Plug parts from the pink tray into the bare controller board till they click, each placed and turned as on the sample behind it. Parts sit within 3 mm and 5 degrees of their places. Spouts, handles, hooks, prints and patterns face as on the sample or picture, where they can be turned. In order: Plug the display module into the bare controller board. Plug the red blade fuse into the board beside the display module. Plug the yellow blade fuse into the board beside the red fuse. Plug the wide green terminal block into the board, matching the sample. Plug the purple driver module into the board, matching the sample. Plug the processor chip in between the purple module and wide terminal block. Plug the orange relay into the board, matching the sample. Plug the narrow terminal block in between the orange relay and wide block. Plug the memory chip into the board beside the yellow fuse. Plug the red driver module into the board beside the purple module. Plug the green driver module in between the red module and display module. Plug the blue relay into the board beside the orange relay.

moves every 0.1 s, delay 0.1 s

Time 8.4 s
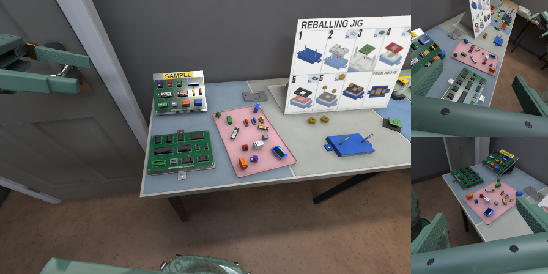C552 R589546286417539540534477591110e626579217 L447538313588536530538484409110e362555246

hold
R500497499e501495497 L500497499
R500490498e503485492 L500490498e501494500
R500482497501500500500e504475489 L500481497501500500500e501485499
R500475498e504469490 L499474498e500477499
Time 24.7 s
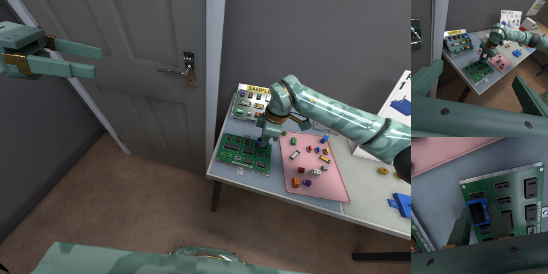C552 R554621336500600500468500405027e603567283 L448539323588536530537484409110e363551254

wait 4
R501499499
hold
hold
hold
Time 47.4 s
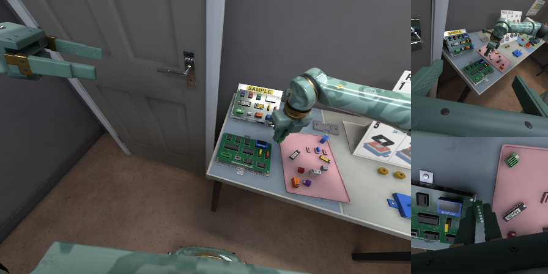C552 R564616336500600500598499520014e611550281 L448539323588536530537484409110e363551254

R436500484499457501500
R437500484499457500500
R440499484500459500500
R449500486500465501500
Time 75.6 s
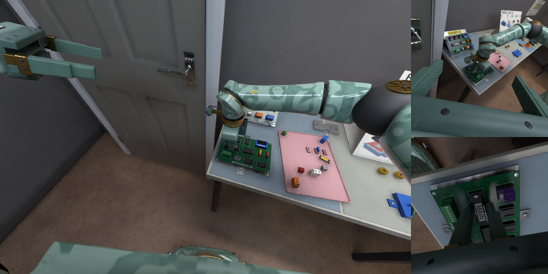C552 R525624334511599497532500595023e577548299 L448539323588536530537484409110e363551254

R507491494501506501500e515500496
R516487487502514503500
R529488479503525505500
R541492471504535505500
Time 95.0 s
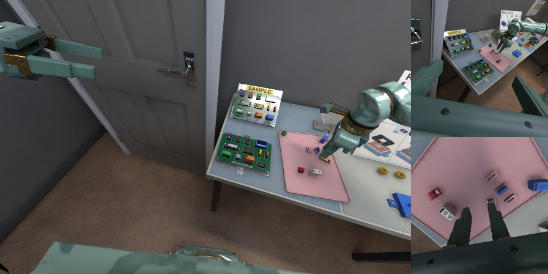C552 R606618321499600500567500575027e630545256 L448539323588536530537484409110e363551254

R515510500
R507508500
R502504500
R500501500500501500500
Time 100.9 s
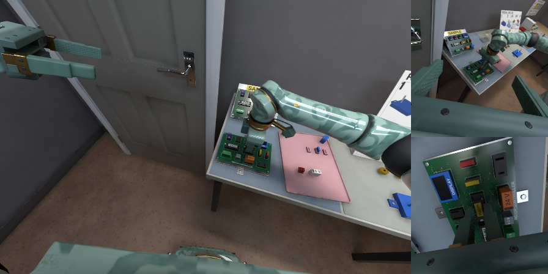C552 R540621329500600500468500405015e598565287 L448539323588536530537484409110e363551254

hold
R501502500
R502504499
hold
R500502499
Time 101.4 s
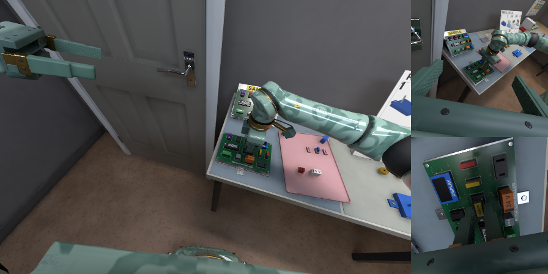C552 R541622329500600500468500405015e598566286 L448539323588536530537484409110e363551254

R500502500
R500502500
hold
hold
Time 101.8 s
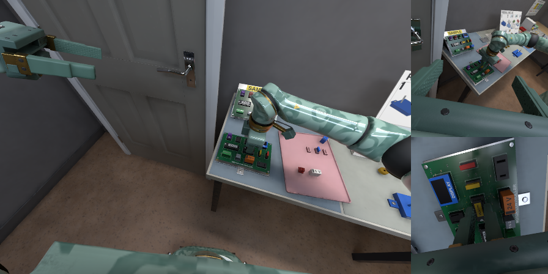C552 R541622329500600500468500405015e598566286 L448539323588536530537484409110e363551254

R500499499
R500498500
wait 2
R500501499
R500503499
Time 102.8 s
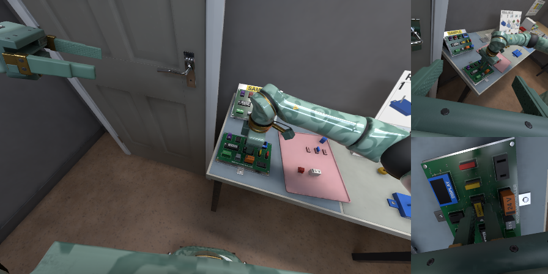C552 R541623330500600500468500405015e598567287 L448539323588536530537484409110e363551254

R501514499
R501514499
hold
R501511499
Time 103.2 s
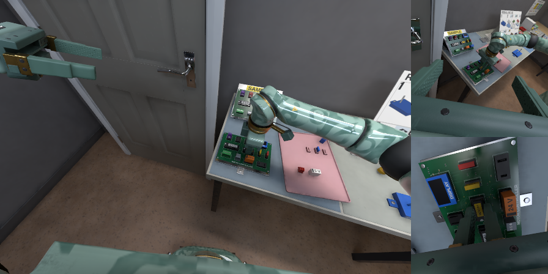C552 R541624330500600501468501405015e598567286 L448539323588536530537484409110e363551254

R501506499
R501502499
R501499499
R501497499
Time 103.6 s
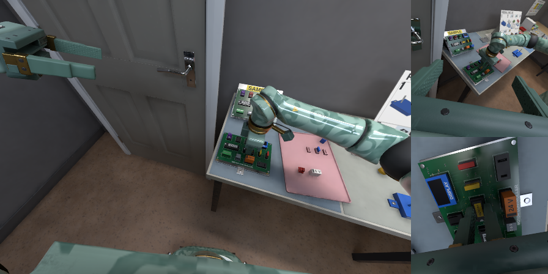C552 R541624329500600500468500405015e598567286 L448539323588536530537484409110e363551254

hold
hold
R501496499500500500510
R501496499500500500508
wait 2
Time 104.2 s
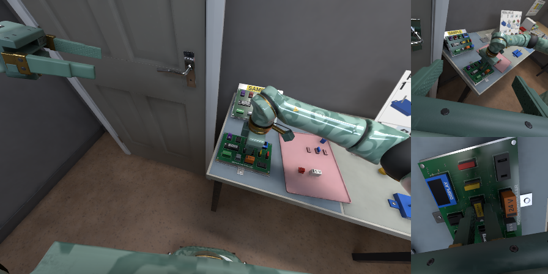C552 R541624329499600500468500405015e598567285 L448539323588536530537484409110e363551253

hold
hold
R501499500
R501496500
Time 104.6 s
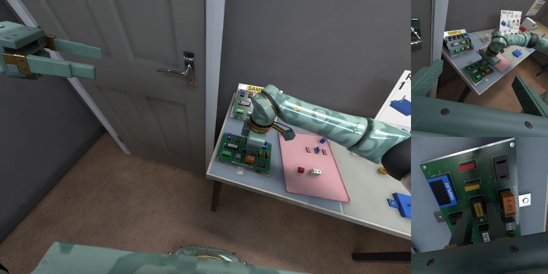C552 R541623329500600500468500405023e598567286 L448539323588536530537484409110e363551254

R508492496
R520489491500501500500
R535490485
R549494479499501500500
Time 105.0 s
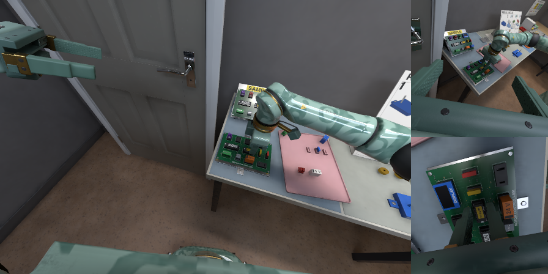C552 R545620327500600500467500405023e602565284 L448539323588536530537484409110e363551254

R558498475499501500500
R560500474500502500500
R557501475
R549504478499501500500
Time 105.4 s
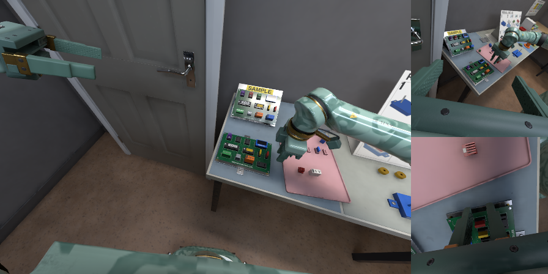C552 R568619318499600501465500406023e620562268 L448539323588536530537484409110e363551254

R536506484
R521505491
R510503496
R503501499
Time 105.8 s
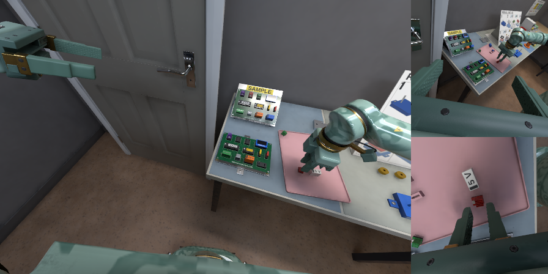C552 R584621310499600500465500406023e628559254 L448539323588536530537484409110e363551254

hold
hold
hold
R499505500
R498510500
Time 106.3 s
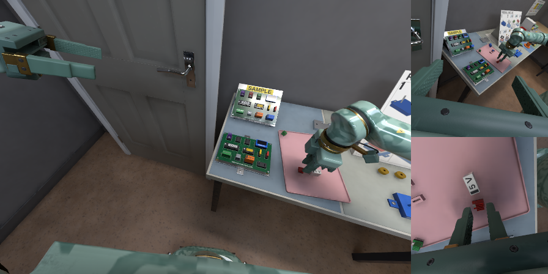C552 R584621310500600500465500406023e629559254 L448539323588536530537484409110e363551254

R498512500
R499511500
R500507500
hold
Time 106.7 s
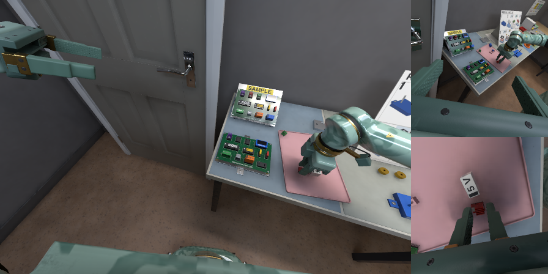C552 R584626310500600500465500406023e628561254 L448539323588536530537484409110e363551254

R500501499
R500500499500500500477
hold
hold
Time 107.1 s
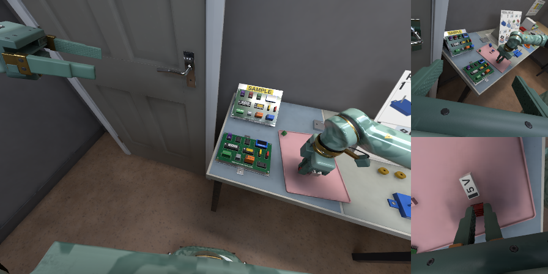C552 R584627310500600500465500406012e628561254 L448539323588536530537484409110e363551254

hold
R500499500
R499494501500498499500
R498489501500496499500
R494482504500489500500
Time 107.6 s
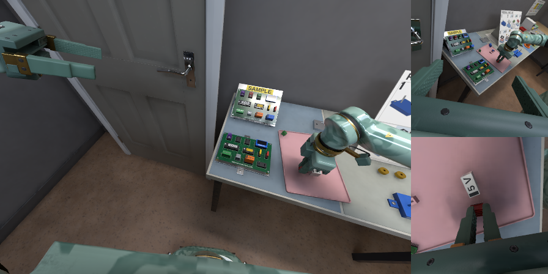C552 R583624311501600500467500405012e628561255 L448539323588536530537484409110e363551254

R490478506500481500500
R484478510500472500500
R479483513500464500500e491488522
R475489516500455500500
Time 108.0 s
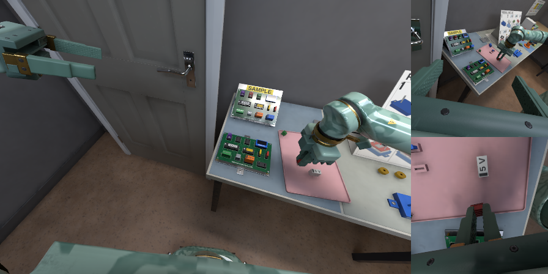C552 R578617314500600500498500400012e626558259 L448539323588536530537484409110e363551254

R472496518500450500500
R471499519500447501500
R471500519500447501500
R471500518500446500500
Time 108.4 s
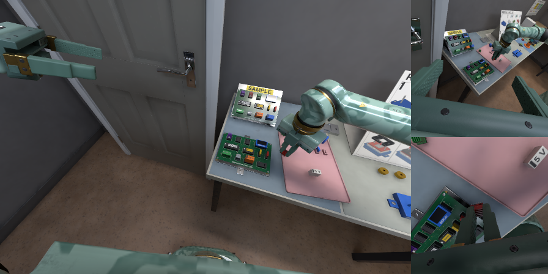C552 R567615322500600499566500425012e619554271 L448539323588536530537484409110e363551254

R470500518501445500500
R470499519501446501500
R470499519500446501500
R471500519500446500500
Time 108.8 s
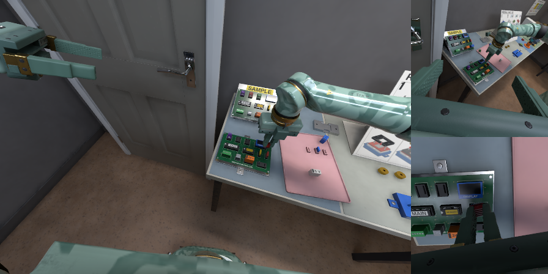C552 R554615330500600500600500495012e609551283 L448539323588536530537484409110e363551254

R470500519500445500500
R471499518500448500500
R473499517500451501500
R477500515500458501500
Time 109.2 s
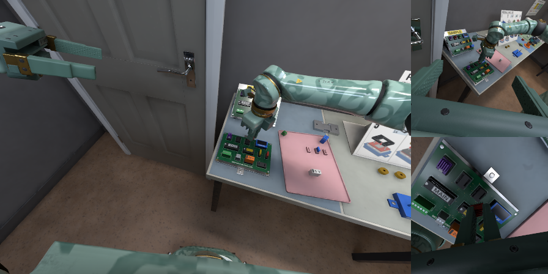C552 R541615338501600499574500567012e596547292 L448539323588536530537484409110e363551254

R482502512500466500500
R487505508501475500500
R491508505501483501500
R496509502500492501500
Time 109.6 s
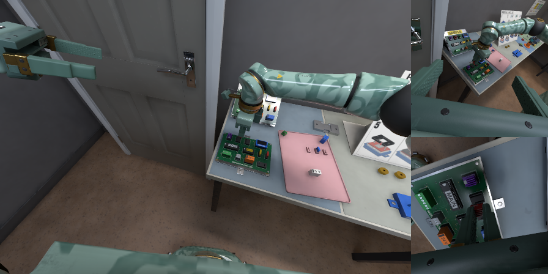C552 R534617343501600500537500593012e587546297 L448539323588536530537484409110e363551254

R498507500500497500500
R500504500
hold
hold
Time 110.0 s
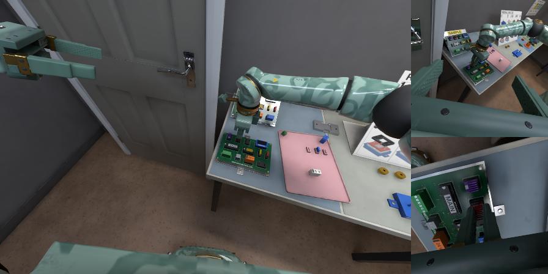C552 R533620344500600500532500595012e585547297 L448539323588536530537484409110e363551254

hold
R500501499
R499502499
hold
R500501499
R500501499
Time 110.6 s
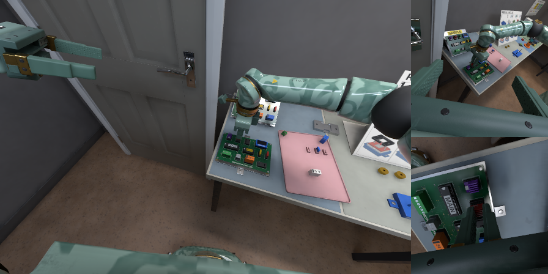C552 R533620344500600500533500595012e585548297 L448539323588536530537484409110e363551254

R500503500
R500505500
R500508499
R499510499
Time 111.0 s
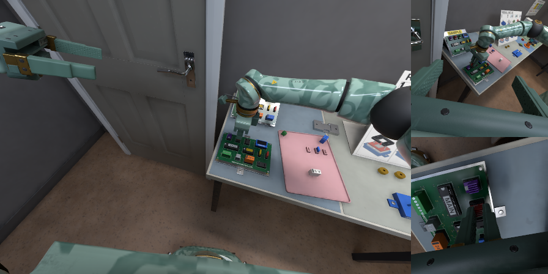C552 R533621344500600500533500595012e585549297 L448539323588536530537484409110e363551254

R500512500
R500513500
R500512500
hold
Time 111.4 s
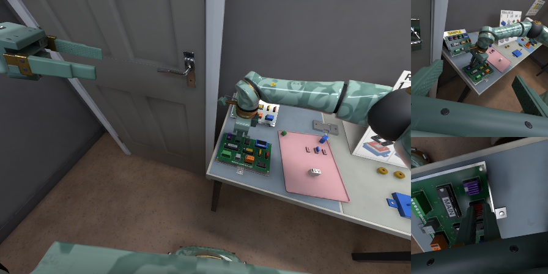C552 R533623344500600501533499595012e584549298 L448539324588536530537484409110e363552254

hold
R500508500
R500503500
R500501500
R500499500
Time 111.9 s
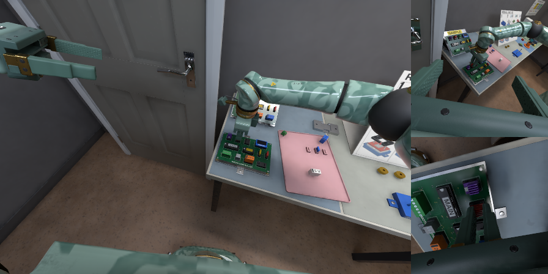C552 R533622344500600500533500595012e584549297 L448539323588536530537484409110e363551254

R500498500
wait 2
R499498500500500500510
R499498500500500500508
hold
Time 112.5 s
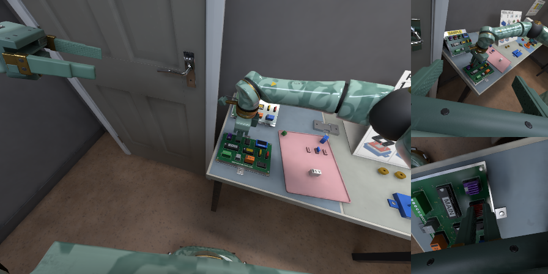C552 R533622344500600500533500595017e584549297 L448539323588536530537484409110e363551254

hold
R501498499
R501496499
R500492500
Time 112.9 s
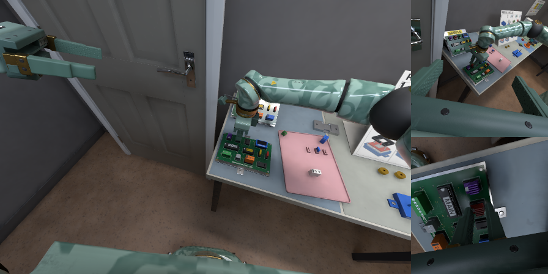C552 R533621344500600500533500595020e584548297 L448539323588536530537484409110e363551254

R500490500500501500500
R503491500500506500500
R506495500500512500500
R510498501500520500504
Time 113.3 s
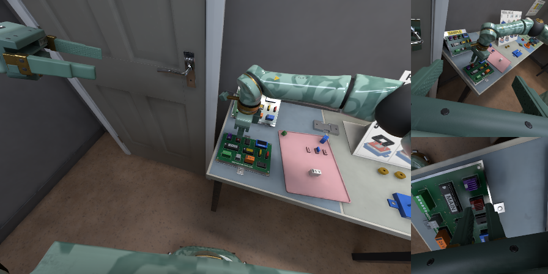C552 R534618344500600500538500592020e585547297 L448539323588536530537484409110e363551254

R513499502500529500500
R517499503500538500500
R521500504501545500500
R523500504501550500500
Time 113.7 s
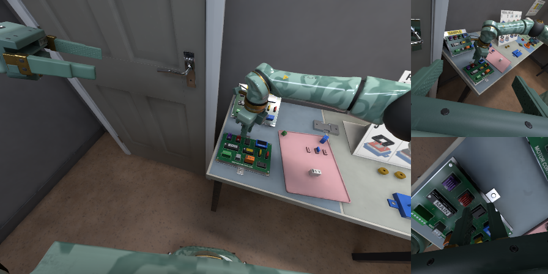C552 R540617345500600500576500565024e589548295 L448539323588536530537484409110e363551254

R524500504500553500500
R523500504500554500500
R523500504500554499500
R524499504500554499500
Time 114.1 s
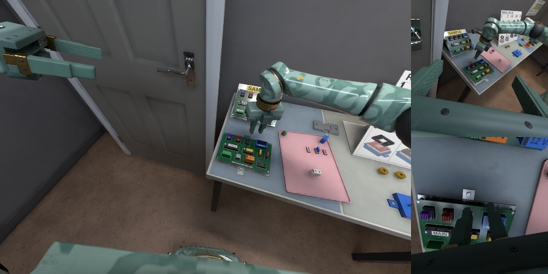C552 R550618347500600500600500492024e595550292 L448539323588536530537484409110e363551254

R524499504501553500500e512511492
R525500504501554500500
R525500504500555500500
R524499504500554500500
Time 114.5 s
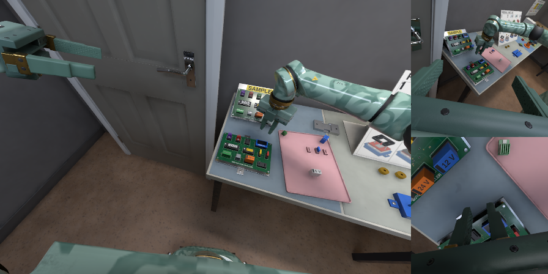C552 R561617348500600500564500423024e600554289 L448539323588536530537484409110e363551254

R524500504500554499500
R524500505500554499500
R524500504500554500500
R523499504501552500500
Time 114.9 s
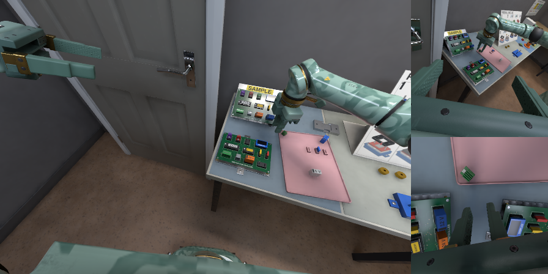C552 R571617350500600500490500400024e603557286 L448539323588536530537484409110e363551254

R522500503500549500500
R519503503500542500500
R515507503500534499500
R511508502500525499500
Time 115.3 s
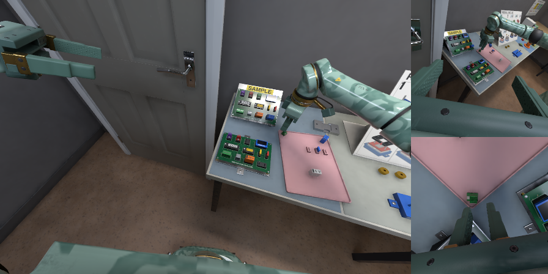C552 R580618351500600500430500429024e605560284 L448539323588536530537484409110e363551254

R507507501500516500500
R504505500500508500500
R501502500501503500500
hold
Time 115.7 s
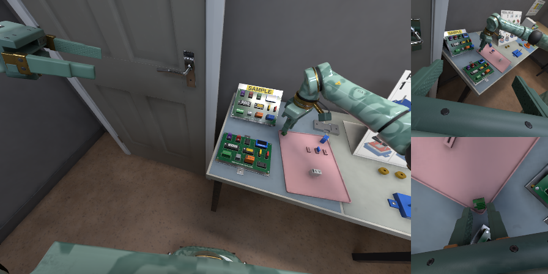C552 R583621352500600500417500445024e604562284 L448539323588536530537484409110e363551254

hold
R500504499
R499509498500500500500
R499511499
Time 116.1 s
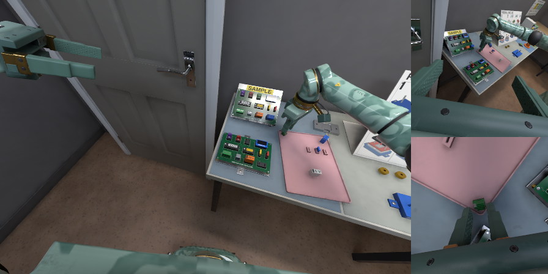C552 R583623352500600500416500445024e605562283 L448539323588536530537484409110e363551254

R499510499
R500507499
hold
R500500500
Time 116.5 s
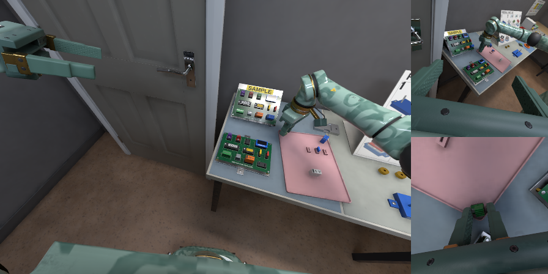C552 R582626351500600500416500445024e604565283 L448539323588536530537484409110e363551254

R500500500500500500476
hold
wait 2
R500499499
R499494499
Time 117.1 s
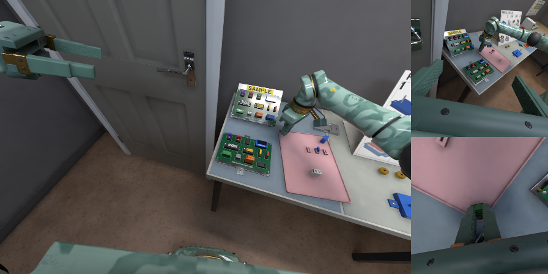C552 R582626352500600500416500445012e604565283 L448539323588536530537484409110e363551254

R499489499500497500500
R497483499500491500500
R495479498500484500500
R491480497499475500500
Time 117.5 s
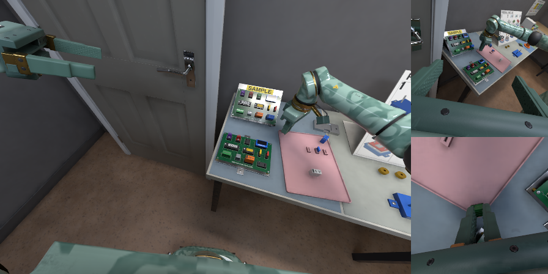C552 R582622351500600500420500440012e605563283 L448539323588536530537484409110e363551254

R487484496499467500500
R484491495500458500500
R482497494500452500500
R481500494500448500500
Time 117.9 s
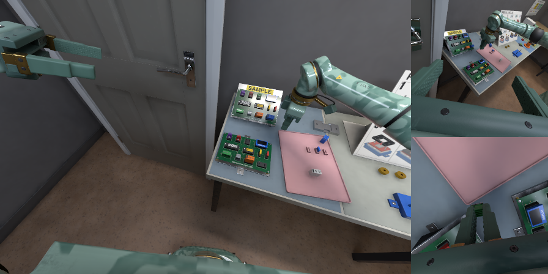C552 R577616350500600500456500410012e605557284 L448539323588536530537484409110e363551254

R480500494499446501500
R479499494499445501500
R480499494500447500500
R481499493500446500500
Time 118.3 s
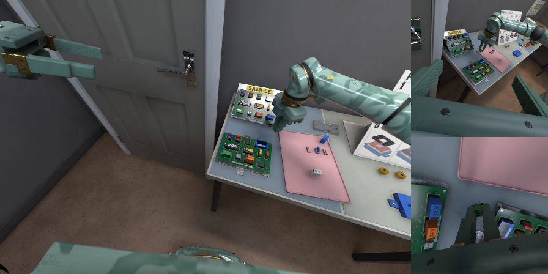C552 R567616348500600500541500409012e603554286 L448539323588536530537484409110e363551254

R481500493500446500500
R480500494500446501500
R480500494500446501500
R480499494500446500500
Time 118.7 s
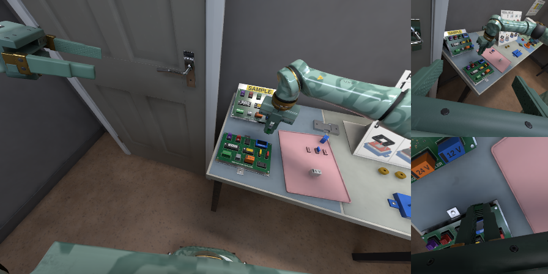C552 R559616345500600500590500457012e602551288 L448539323588536530537484409110e363551254

R480499494500446500500
R481499494500446500500
R481500494499447500500
R481500494499449500500
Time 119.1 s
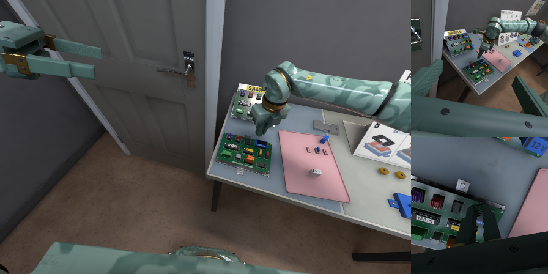C552 R551616343500600500594500534012e599548291 L448539323588536530537484409110e363551254

R483500495499455501500
R487499496500463501500
R490500496500470500500
R493503497500479500500
